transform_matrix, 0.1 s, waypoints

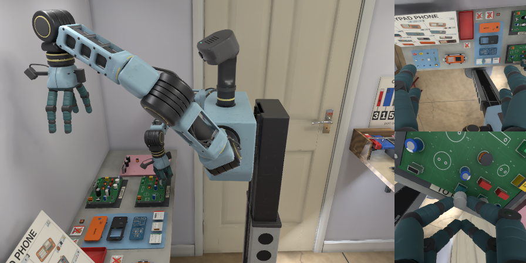R 308 -169 54, -14 -10 -98, 56 -83 0, 13, tips 18 -15 131, 19 14 131, -19 7 131, -19 -5 131. L 454 296 534, 0 0 -100, 0 -100 0, 112, tips 19 66 131, 19 -66 131, -19 -66 131, -19 66 131. Base. Camera 103 998 813, 4 -91 -41, -100 -5 0
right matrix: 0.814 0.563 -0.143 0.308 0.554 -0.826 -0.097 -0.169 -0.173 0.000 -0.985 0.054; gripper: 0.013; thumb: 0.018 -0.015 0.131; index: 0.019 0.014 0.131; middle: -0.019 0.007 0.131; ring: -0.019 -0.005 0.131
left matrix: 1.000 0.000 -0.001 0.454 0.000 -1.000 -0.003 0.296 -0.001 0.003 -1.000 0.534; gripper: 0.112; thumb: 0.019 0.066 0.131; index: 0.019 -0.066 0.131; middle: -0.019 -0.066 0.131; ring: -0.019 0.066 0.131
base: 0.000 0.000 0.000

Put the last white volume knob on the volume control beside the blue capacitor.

right matrix: 0.817 0.563 -0.124 0.308 0.556 -0.826 -0.088 -0.169 -0.152 0.003 -0.988 0.049; gripper: 0.000; thumb: 0.018 -0.007 0.128; index: 0.019 0.003 0.127; middle: -0.019 -0.003 0.126; ring: -0.019 0.005 0.126
left matrix: 1.000 0.000 0.000 0.454 0.000 -1.000 -0.003 0.296 0.000 0.003 -1.000 0.534
base: 0.001 0.000 0.001
